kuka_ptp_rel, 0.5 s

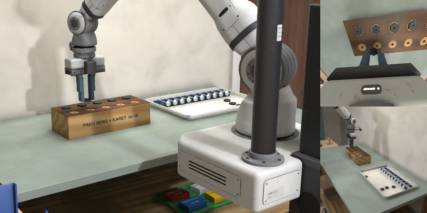R joints -22 37 95 0 48 24, 586 215 117, -1 -1 -100, -2 -100 1, 22. Torso joints 574. Base. Camera -813 948 506, 78 -56 -26, -58 -81 0

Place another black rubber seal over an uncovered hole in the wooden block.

PTP_REL {A1 -2.81, A2 2.80, A3 -3.13, A4 0.22, A5 0.17, A6 2.06}
GRIP(15.8)
